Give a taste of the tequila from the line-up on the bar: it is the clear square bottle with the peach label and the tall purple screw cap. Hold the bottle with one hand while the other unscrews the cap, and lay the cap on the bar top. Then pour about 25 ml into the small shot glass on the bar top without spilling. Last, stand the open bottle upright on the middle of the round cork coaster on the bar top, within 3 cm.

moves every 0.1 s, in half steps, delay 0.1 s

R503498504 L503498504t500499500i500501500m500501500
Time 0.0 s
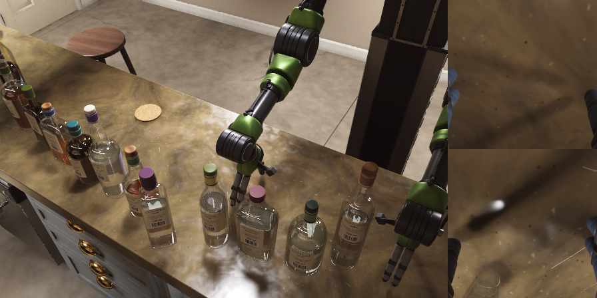C544 R508734445500600500445500417126t500425646i512574647m488574647e544648499 L600735384500600500555500583126t500575645i512426647m488426647e636648437

R499496502498502499500 L503494495499502502500t500491500i500509500m500509500
R496494500498504499500 L503490481497508505500t500488500i500512500m500512500
R488490496496510498500 L500480460493516510500t500489500i500511500m500511500
R482486491493514496500 L501470437489524512500t500489500i500511500m500511500
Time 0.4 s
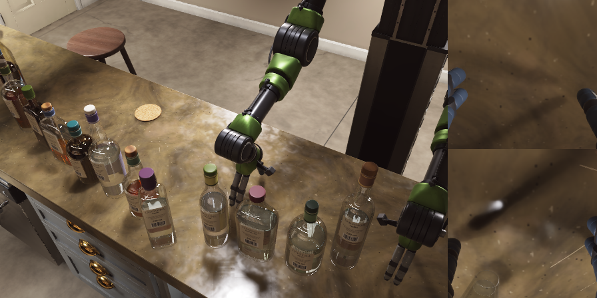C544 R507734445501600499442500418126t500425646i512574647m488574647e543647498 L600733381497600499559503581109t500564646i512438647m488438647e636647436

R474480489489520495500 L497458422486530515500t500489500i500511500m500511500
R468476488488526492500 L494448411483534516500t500489500i500511500m500511500
R464474486488528492500 L490438414480536517500t500497500i500502500m500502500
R461472484486530493500 L484428418478538516500t500484500i500512500m500512500
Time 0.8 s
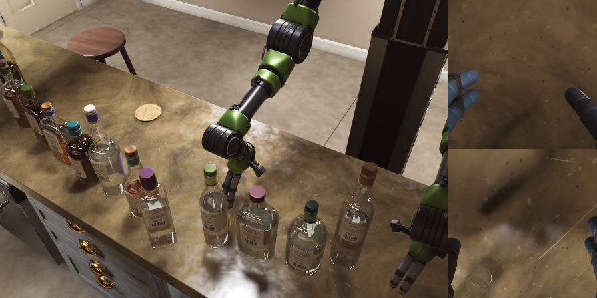C544 R502730442504600492431497428126t500425646i512574647m488574647e537643498 L599725365486599491573516566086t500552646i512449647m488449647e636641430

R462470487485530494500 L480420425477538515500t500498500i500502500m500502500
R461470489482530495500 L473412430476536512500t500484499i500513500m500513500
R463468490482528495500 L468404439477536511500t500504500i500498500m500498500
R462468492481528497500 L462398447475536510500
